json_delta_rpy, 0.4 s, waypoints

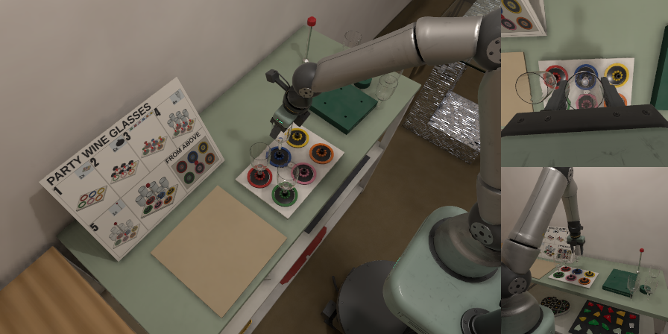R 583 34 162, 27 2 -96, 6 -100 0, 54. Camera 232 568 976, 35 -40 -85, -76 -65 -1

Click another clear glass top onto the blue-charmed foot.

{"arm": {"position": {"x": 0.1, "y": -0.6, "z": -18.1}, "grip": 0.35}}
